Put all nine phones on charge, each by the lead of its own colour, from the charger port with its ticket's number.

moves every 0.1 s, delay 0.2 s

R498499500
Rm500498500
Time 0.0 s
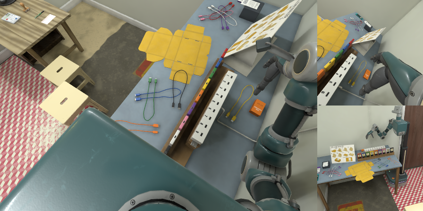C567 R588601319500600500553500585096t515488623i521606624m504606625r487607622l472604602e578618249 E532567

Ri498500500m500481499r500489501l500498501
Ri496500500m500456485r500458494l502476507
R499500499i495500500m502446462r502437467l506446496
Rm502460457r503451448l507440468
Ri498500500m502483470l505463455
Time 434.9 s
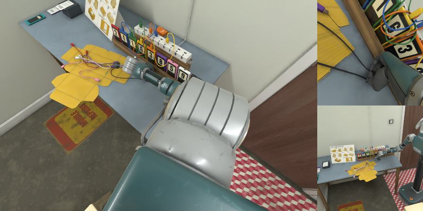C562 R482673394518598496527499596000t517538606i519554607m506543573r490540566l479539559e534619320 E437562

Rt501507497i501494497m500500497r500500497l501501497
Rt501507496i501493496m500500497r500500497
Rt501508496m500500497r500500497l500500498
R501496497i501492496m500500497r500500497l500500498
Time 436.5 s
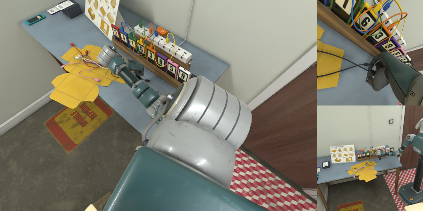C562 R472657378509599486582501558000t518539606i522552608m506545563r490543556l478541551e502625308 E437562

R494524461500521499500t500507496i497494496e474498469
R501522463501512499500t499505498i495497498m500500501r500499501
R504519468500506500500t499504498l501500501
R504516475500502500500t501504498e508508483
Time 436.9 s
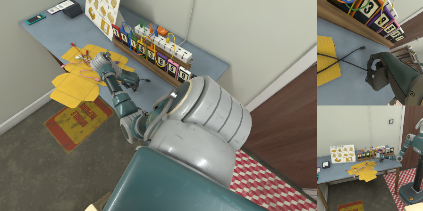C562 R467666362503598483598500519000t518539606i522552608m506545563r490543556l478541551e482624291 E437562

R502513482m500500501r500500501e509506490
R501507491t501500499i500500498m500500502r500499502l500499502
Rt501494501i499507499m500499507r500499503l500499504
R500499499t501492501i499510499m500499505r500498507l501498506
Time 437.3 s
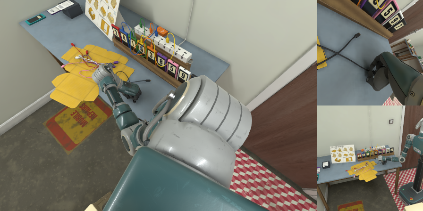C562 R468673353503599483599500516000t516539606i519553609m506545564r490542557l479541552e485627285 E437562

Rm500499507l500499505
Rt500496499m500500505r500499504l500499504
Rt500499499m500500502r500500502
Rm500500501
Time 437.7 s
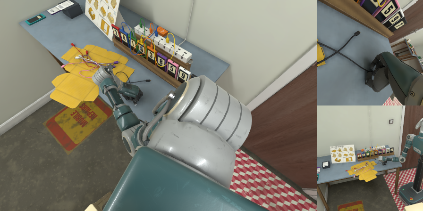C562 R468673353503599483599500516005t517532607i518562607m506543571r490540564l479539558e485627285 E437562

hold
hold
R500487499e490496496
R500472499e479491491
R500458499e469486488
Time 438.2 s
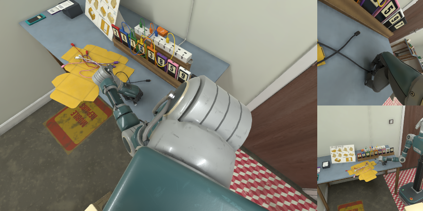C562 R468671353503598483599500517007t517531606i518563607m507543574r490540566l478539560e484626284 E437562

R501450499501500500500e466482488
R501442499e464477490
R501437499502500499500e464474494
R500435498502500499500e465472497
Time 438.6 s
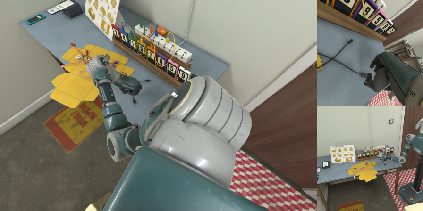C562 R468652353502599484599501516007t517531606i518563607m507543574r490540566l478539560e470619279 E437562

R500435498502500500500e467471500
R501437498502500500500e470470503
R501441499503500500500e474471505
R500448499e479473506
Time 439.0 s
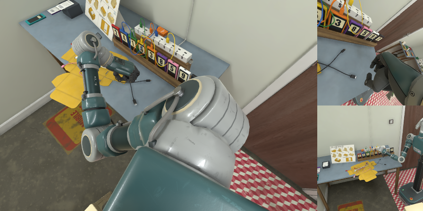C562 R468625353501599487599501516007t517531606i518563607m507543574r490540566l478539560e457607278 E437562

R500455499502500499500e483476507
R501464499e486480506
R501472498501500500500e490484505
R500484498e495491503
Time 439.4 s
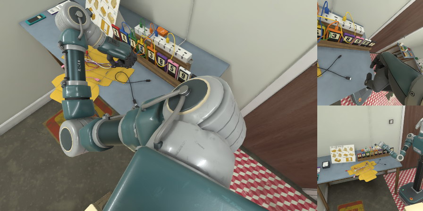C562 R468606353502599489599500516007t517531606i518563607m507543574r490540566l478539560e449597280 E437562

Re498496501
R501499499
hold
B499500499
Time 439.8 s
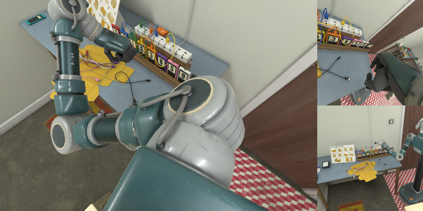C562 R468602353501599489599500517007t517531606i518563607m507543574r490540566l478539560e447595281 E437562

R500500498 B491499490
B476498474
B459498455
B448498443
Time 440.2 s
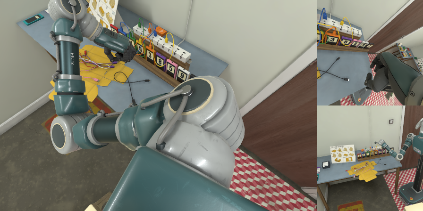C562 R469602353502599489599500516007t517531606i518563607m507543574r490540566l478539560e448594280 E437562

B444497439
B448497443
B459498455
B476499472
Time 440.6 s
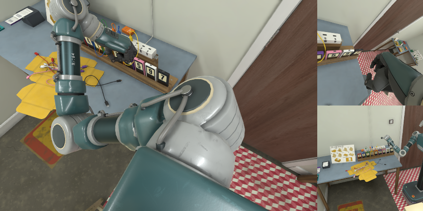C562 R468602353501599490599501516007t517531606i518563607m507543574r490540566l478539560e446595280 E437562

hold
hold
hold
hold
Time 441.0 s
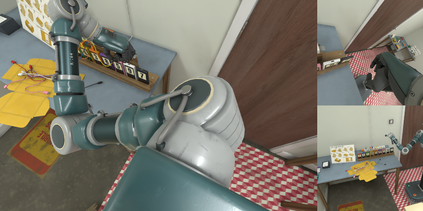C562 R467602353501599490599501517007t517531606i518563607m507543574r490540566l478539560e446595281 E437562

hold
hold
hold
hold
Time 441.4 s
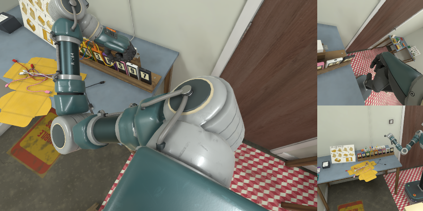C562 R468602353501599490599500516007t517531606i518563607m507543574r490540566l478539560e447595281 E437562

hold
hold
E501499
E515493
E541479
